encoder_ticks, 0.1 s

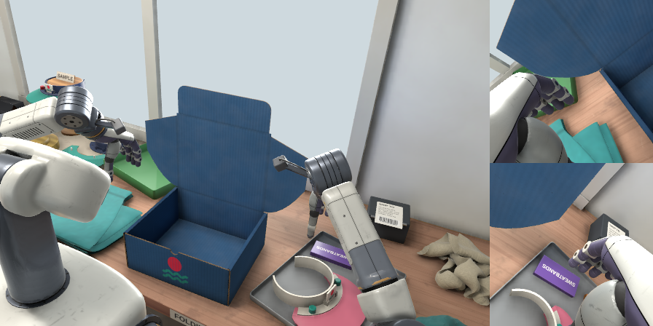R joints 80 52 -46 106 -114 99 -137, 565 -266 189, 0 4 -100, 100 0 0, 83, tips 15 -2 124, 21 94 125, 4 97 125, -12 97 122, -28 98 106. L joints 110 60 -72 123 85 -97 62, 459 222 231, 0 -1 -100, -100 0 0, 83, tips 15 3 124, 21 -94 125, 4 -97 125, -12 -97 122, -28 -98 106. Torso joints 515. Camera -184 -413 739, 80 37 -48, 45 -89 6
2954,2641,1521,3259,751,3172,490,83,15,-2,124,21,94,125,4,97,125,-12,97,122,-28,98,106,3305,2727,1231,3446,3020,942,2754,83,15,3,124,21,-94,125,4,-97,125,-12,-97,122,-28,-98,106,515

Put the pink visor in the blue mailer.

2902,2684,1580,3245,828,3108,517,61,15,11,124,21,82,125,4,85,125,-13,85,122,-27,87,109,3318,2710,1251,3382,3040,943,2728,62,15,-10,124,21,-82,125,4,-85,125,-12,-85,122,-27,-87,109,515
